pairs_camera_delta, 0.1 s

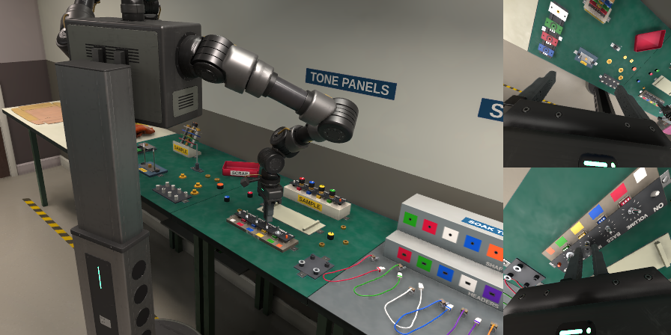R 56 170 1450, -3 93 38, -33 -36 87, 18. L -438 -492 1843, -3 92 38, 88 20 -43, 110. Base. Camera 778, 3 -92 -38

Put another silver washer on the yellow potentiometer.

R: position x=+0 y=+15 z=+6 rotation rx=+0.1 ry=+0.0 rz=+0.0 grip=-18 | base forward=+0 left=+0 turn_left=+0.0
